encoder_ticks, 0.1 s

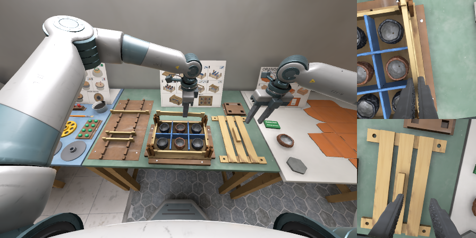R joints 89 66 -85 118 -89 94 -126, 511 -371 139, 0 0 -100, -3 -100 0, 50. L joints 105 8 -109 95 -77 75 -10, 571 -37 122, 1 4 -100, 100 -3 1, 7. Torso joints 685. Base. Head 0 49. Camera 134 -3 583, 66 0 -75, 0 -100 0
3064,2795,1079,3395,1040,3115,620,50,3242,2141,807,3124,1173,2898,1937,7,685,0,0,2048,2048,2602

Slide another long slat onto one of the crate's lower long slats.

3064,2795,1079,3395,1040,3115,620,50,3237,2136,805,3119,1169,2897,1937,0,685,0,0,2048,2048,2602
